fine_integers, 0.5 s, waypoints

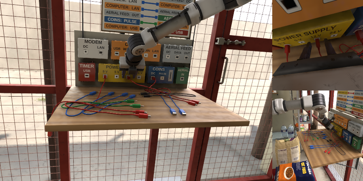R 865 -239 77, 59 -43 -68, -58 -82 1, 44. Base. Camera 254 361 231, 65 -71 -26, -72 -69 7
86460,-23910,7690,25475,-7992,11046,4386,0,0,0

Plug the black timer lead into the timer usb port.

82747,-23606,10950,26616,-3077,14183,4386,-7,-2,-2
